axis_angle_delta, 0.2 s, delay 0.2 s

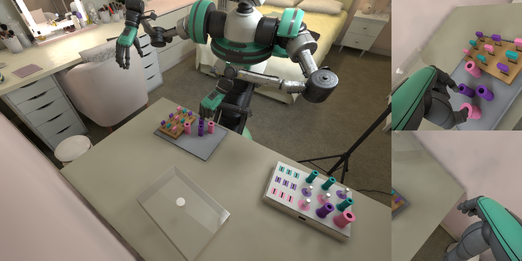R 382 -404 306, 0 0 -100, 100 0 0, 96, tips 15 -12 123, 21 106 124, 4 106 125, -13 107 122, -28 104 102. L 396 -25 112, -1 2 -100, -85 53 2, 22, tips 15 -21 124, 15 -73 125, 7 -43 74, -10 -41 66, -22 -39 59. Base. Camera 1023 209 719, -62 -30 -73, -42 91 -2

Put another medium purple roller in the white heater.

right position: 0.0 0.0 0.0; rotation: 0.55 -0.81 0.20 0.1
left position: -1.1 -4.2 -1.8; rotation: -0.02 0.00 -1.00 5.2; gripper: 2.3; thumb: 0.0 0.0 0.0; index: 0.0 0.0 0.0; middle: -0.1 -0.1 -0.1; ring: 0.0 0.0 -0.1; little: 0.1 0.0 0.0
base: 0.0 0.0 0.0
